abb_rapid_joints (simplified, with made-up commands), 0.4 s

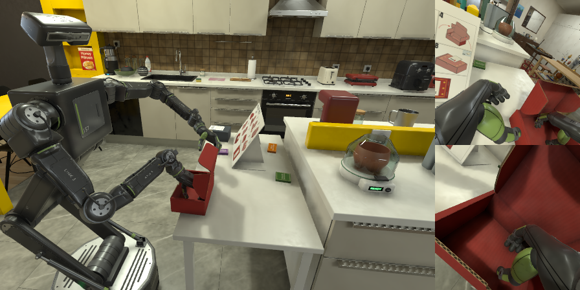R joints 35 11 -58 95 6 -82 55, 485 3 758, 0 0 -100, 100 8 0, 41, tips 14 19 124, 21 77 125, 4 73 125, -12 78 121, -27 80 109. L joints 76 63 -105 89 -3 22 149, 528 210 886, -5 -87 -49, -100 4 3, 62, tips 15 -8 125, 21 -85 126, 4 -85 125, -13 -86 122, -28 -88 109. Torso joints 394. Base. Camera 630 -802 1394, -5 90 -43, 100 7 2
T_ROB_R: MoveAbsJ [35.2,11.5,-58.4,94.9,6.1,-82.1,54.6], v10, fine, tool0;
T_ROB_R: g_MoveTo 40.8;
T_ROB_R: Set_thumb [14.0,19.1,124.5];
T_ROB_R: Set_index [20.8,77.0,125.3];
T_ROB_R: Set_middle [4.1,72.9,125.3];
T_ROB_R: Set_ring [-12.2,77.5,121.2];
T_ROB_R: Set_little [-27.0,79.8,109.2];
T_ROB_L: MoveAbsJ [75.9,63.4,-104.7,88.9,-3.3,22.0,148.9], v10, fine, tool0;
T_ROB_L: g_MoveTo 62.0;
T_ROB_L: Set_thumb [14.8,-8.1,124.5];
T_ROB_L: Set_index [20.7,-85.1,125.5];
T_ROB_L: Set_middle [3.6,-85.1,125.4];
T_ROB_L: Set_ring [-12.6,-85.9,121.6];
T_ROB_L: Set_little [-27.8,-87.8,109.2];
Set_torso [394.0];
Set_base [0.0,0.0,0.0];

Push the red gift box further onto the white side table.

T_ROB_R: MoveAbsJ [37.3,4.0,-57.5,85.5,1.3,-84.6,60.3], v100, fine, tool0;
T_ROB_R: g_MoveTo 48.1;
T_ROB_R: Set_thumb [16.0,13.1,124.5];
T_ROB_R: Set_index [21.2,77.2,125.1];
T_ROB_R: Set_middle [4.1,75.9,125.3];
T_ROB_R: Set_little [-27.1,80.0,109.2];
T_ROB_L: MoveAbsJ [86.6,71.2,-114.9,103.6,-15.5,7.8,147.2], v150, fine, tool0;
T_ROB_L: g_MoveTo 72.8;
T_ROB_L: Set_thumb [14.8,-3.1,124.5];
T_ROB_L: Set_index [20.7,-91.1,125.5];
T_ROB_L: Set_middle [3.6,-91.1,125.4];
T_ROB_L: Set_ring [-12.6,-90.9,121.6];
T_ROB_L: Set_little [-27.8,-92.8,108.2];
